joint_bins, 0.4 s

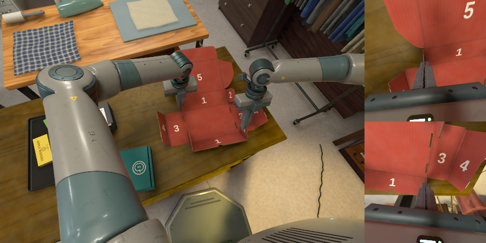R joints 69 34 -97 104 -94 83 -111, 459 -152 71, -33 0 -94, 1 -100 0, 2. L joints 77 23 -107 86 80 -64 65, 626 92 51, 2 -6 -100, -2 -100 6, 2. Torso joints 869. Base. Camera 214 212 781, 40 -14 -91, -21 -98 5

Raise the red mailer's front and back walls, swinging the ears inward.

122 103 131 51 176 163 76 0 127 135 121 161 75 132 173 0 128 128 128 128
